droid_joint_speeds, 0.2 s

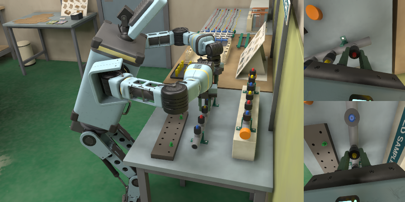R joints 120 44 -94 112 -87 88 165, 465 -193 107, 0 -1 -100, 99 -14 0, 30. L joints 117 16 -90 81 91 -90 -166, 545 50 106, 0 0 -100, 77 64 0, 29. Torso joints 420. Base. Camera 295 -1405 855, -6 87 -49, 100 2 -8

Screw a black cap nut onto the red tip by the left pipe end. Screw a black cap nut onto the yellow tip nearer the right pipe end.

[0.00, 0.00, 0.00, 0.00, 0.00, 0.00, 0.00, 0.80, 0.00, 0.01, 0.03, -0.01, 0.01, 0.01, -0.01, 0.80, 0.000, 0.000, 0.000, 0.00]
